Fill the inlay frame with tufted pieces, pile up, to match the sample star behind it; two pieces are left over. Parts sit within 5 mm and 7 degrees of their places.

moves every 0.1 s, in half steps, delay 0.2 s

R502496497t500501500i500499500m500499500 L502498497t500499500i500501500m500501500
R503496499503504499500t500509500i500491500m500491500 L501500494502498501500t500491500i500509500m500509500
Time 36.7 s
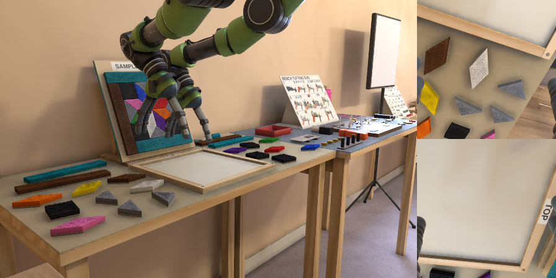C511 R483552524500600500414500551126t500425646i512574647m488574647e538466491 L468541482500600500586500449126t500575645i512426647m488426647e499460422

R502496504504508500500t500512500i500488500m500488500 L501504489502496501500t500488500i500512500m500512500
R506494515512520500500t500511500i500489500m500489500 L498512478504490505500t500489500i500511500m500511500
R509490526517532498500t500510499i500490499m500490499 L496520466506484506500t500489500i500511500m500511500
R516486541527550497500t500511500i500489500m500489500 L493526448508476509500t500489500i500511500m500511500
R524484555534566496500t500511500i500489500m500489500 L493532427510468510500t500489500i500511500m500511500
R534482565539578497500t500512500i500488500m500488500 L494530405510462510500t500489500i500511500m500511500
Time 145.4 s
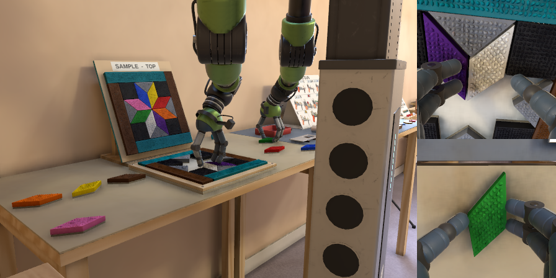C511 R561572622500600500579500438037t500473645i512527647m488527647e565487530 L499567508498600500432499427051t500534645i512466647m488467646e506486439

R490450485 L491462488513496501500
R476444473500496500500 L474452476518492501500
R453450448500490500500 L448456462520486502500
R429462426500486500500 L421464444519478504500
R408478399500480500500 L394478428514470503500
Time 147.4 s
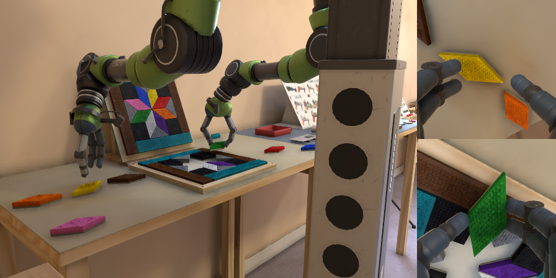C511 R504562543501600500599499484037t500473645i512527647m488527647e581488480 L421560459497600502502502400051t500534645i512466647m488467646e485489419

R434510352498476503500 L418506447498476496500
R446510373498480503500 L446504465498484499500
R461510402498484503500 L472500480
R476508433
R487506463
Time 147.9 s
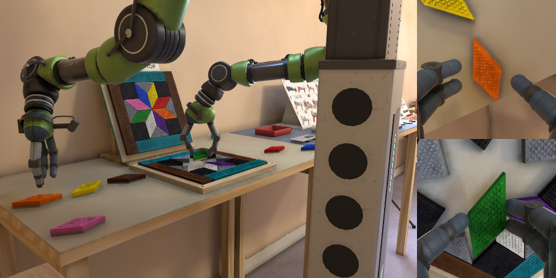C511 R491563515501600501600499500037t500473645i512527647m488527647e589488491 L403561447500600500519500402051t500534645i512466647m488467646e472485422

hold
hold
hold
hold
hold
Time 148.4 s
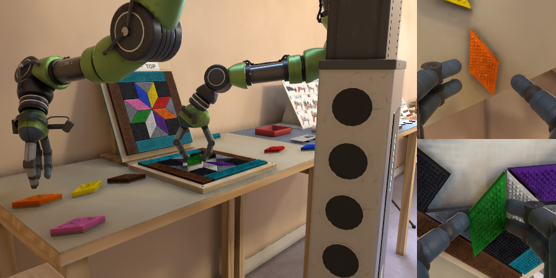C511 R488564508500600500600500503037t500473645i512527647m488527647e588488493 L402561446500600499520499402051t500534645i512466647m488467646e471485422

hold
hold
R502500501
R503500502
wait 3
R505496496499498497500 L500506500
R506496494499496497500 L501514503502500501500
R506498494 L500526504
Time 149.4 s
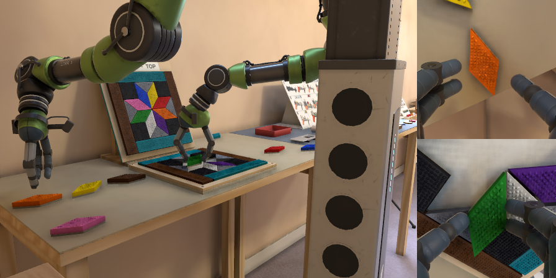C511 R488565509500600500600500503037t500473645i512527647m488527647e588488493 L402561446500600499520499402051t500534645i512466647m488467646e471485422

R505502496 L501536503
R504506498m500490497 L501544503
R503508499 L502546501
R503510499 L502538501
R501510498 L501530498
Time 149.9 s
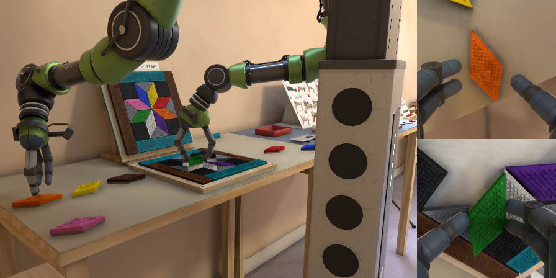C511 R489565508501600500600499505037t500473645i512527647m488527647e588488493 L402567447500600500520500402051t500534645i512466647m488467646e469484424

R501510498
R501508498500502500500
R501506498
R499502497
R499500497500502500500
